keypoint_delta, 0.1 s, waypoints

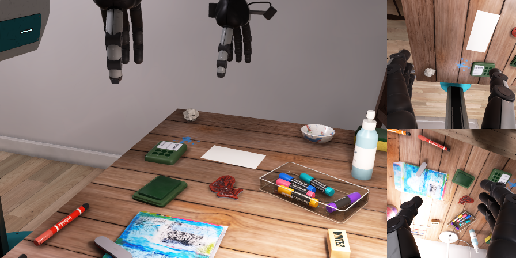R -115 178 731, 0 100 -1, -2 1 100, 97, tips 0 -60 145, 23 55 146, 0 55 146, -23 55 146. L 87 256 1057, 0 100 0, -34 0 -94, 126, tips 0 76 145, 23 -74 147, 0 -74 147, -23 -74 147. Camera 1193, 0 37 93, 100 -1 0

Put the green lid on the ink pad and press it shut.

R514528554523500510475499491t500500500i500497500m500497500r500497500 L500500500
